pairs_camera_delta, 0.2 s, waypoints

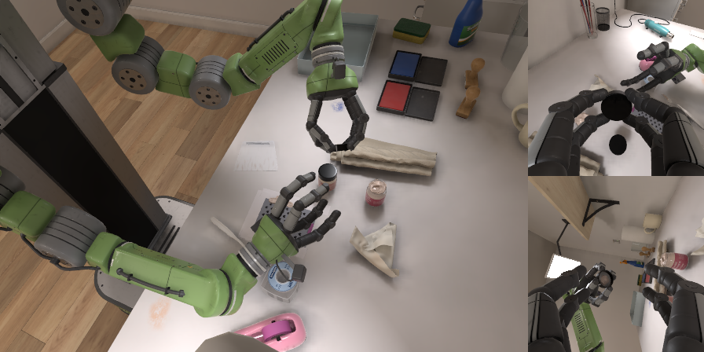R 106 41 674, 75 -65 12, 35 54 76, 78, tips 18 -47 147, 18 47 147, -18 46 146, -18 -47 147. L 141 -58 691, 13 99 4, -99 13 3, 21, tips 20 18 145, 18 -18 145, -18 -15 145, -18 17 145. Camera 736, -12 -57 -81

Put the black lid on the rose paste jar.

R: position x=+7 y=+3 z=+3 rotation rx=-11.1 ry=+4.7 rz=-1.6 thumb thumb_x=+0 thumb_y=+0 thumb_z=+0 index index_x=+0 index_y=+0 index_z=+0 middle middle_x=+0 middle_y=+0 middle_z=+0 ring ring_x=+0 ring_y=+0 ring_z=+0 | L: position x=+6 y=-8 z=+2 rotation rx=+7.0 ry=-4.3 rz=-2.0 grip=-15 thumb thumb_x=-2 thumb_y=-27 thumb_z=-14 index index_x=+0 index_y=+39 index_z=-23 middle middle_x=+0 middle_y=+36 middle_z=-22 ring ring_x=+0 ring_y=-38 ring_z=-23
